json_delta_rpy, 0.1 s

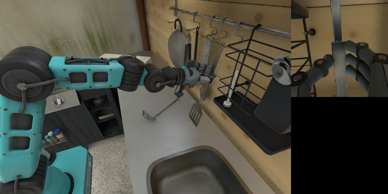R 732 80 328, 96 8 -26, -8 100 1, 13, tips 0 -14 122, 19 13 123, 0 13 123, -19 13 123. Camera 435 -296 613, 10 77 -63, 96 -24 -15

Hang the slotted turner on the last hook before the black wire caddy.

{"arm": {"position": {"x": 4.1, "y": -0.1, "z": -3.4}, "rotation": {"roll": 0.0, "pitch": -0.7, "yaw": 0.0}, "grip": 0.00}}
